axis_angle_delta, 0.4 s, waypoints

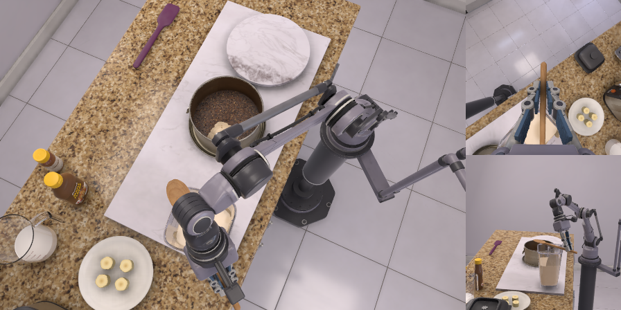R 506 287 295, -2 46 -89, 99 15 6, 11. Camera 484 276 1023, -11 -30 -95, -94 34 0

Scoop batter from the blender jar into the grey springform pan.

position: -4.6 4.4 -1.0; rotation: -0.47 0.16 0.87 11.1; gripper: 0.0
